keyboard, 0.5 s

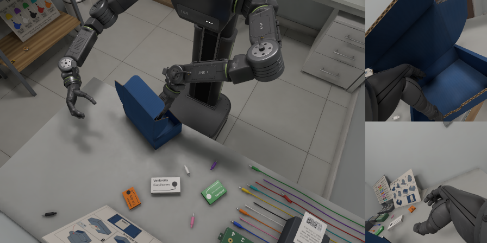R -341 792 512, 83 26 -50, -51 0 -86, 52, tips 12 7 105, 18 72 105, 3 72 105, -11 72 102, -23 74 92. L -68 839 526, -1 100 2, 74 -1 67, 81, tips 12 10 103, 18 -88 105, 4 -90 105, -11 -90 102, -23 -88 86. Base. Camera 1740, 3 86 50, 100 -3 0

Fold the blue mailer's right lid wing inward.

R> x1 L> a4 f71 s5 x1
